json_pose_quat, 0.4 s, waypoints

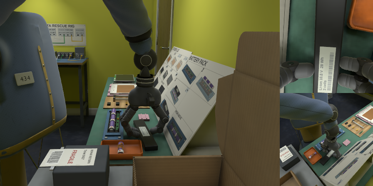R 552 52 6, 0 0 -100, -88 -48 -1, 38, tips 0 -31 159, 15 30 160, -15 29 160. Camera 769 -688 359, -29 92 -25, 95 31 2
{"arm": {"position": [0.552, 0.052, 0.006], "rotation": [0.003, -0.861, 0.508, -0.001], "gripper": 0.038, "thumb": [0.000, -0.031, 0.159], "index": [0.015, 0.030, 0.160], "middle": [-0.015, 0.029, 0.160]}}

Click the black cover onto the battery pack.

{"arm": {"position": [0.549, 0.054, 0.031], "rotation": [0.003, -0.860, 0.510, 0.000], "gripper": 0.021, "thumb": [0.000, -0.014, 0.150], "index": [0.015, 0.014, 0.154], "middle": [-0.015, 0.016, 0.154]}}
